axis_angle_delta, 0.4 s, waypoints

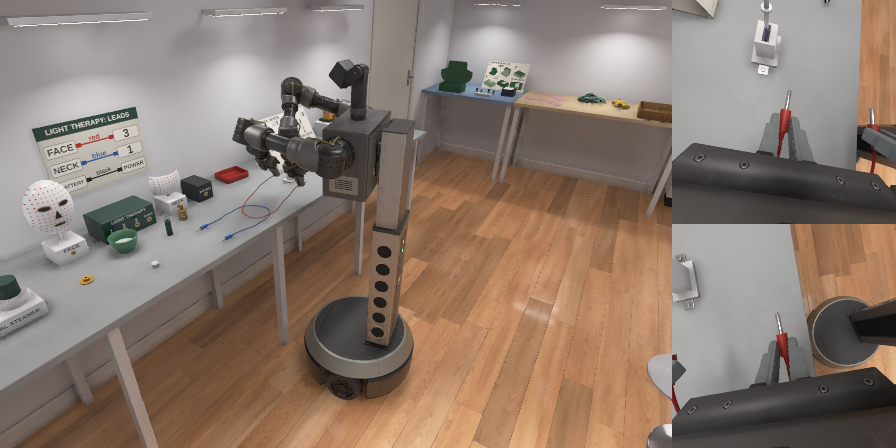R 365 -134 95, -9 -39 -92, -98 21 1, 13. L 513 -169 110, -18 -52 -84, -95 30 2, 13. Base. Camera -400 1537 909, 29 -82 -49, -94 -34 1

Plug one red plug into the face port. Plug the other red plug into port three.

right position: 1.0 1.7 8.6; rotation: 0.23 0.03 0.97 24.6; gripper: 0.0
left position: 1.1 3.6 11.2; rotation: 0.37 0.10 0.92 26.0; gripper: 0.0
